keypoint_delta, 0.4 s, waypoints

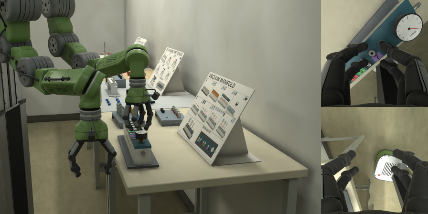R -193 449 1103, 0 100 0, -98 0 -20, 68, tips 18 -42 146, 18 42 146, -18 42 146, -18 -42 147. L -78 419 1427, 2 100 -3, -58 -2 -82, 21, tips 18 17 146, 18 -20 147, -18 -20 146, -18 19 146. Base. Camera 1384, 0 23 97, 100 0 0

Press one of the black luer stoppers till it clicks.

R504502498503499501494499500t500500500i500501500m500500500r500499500 L502480497490501498504499519t501510503i500500500m500501500r500500500 B500500500
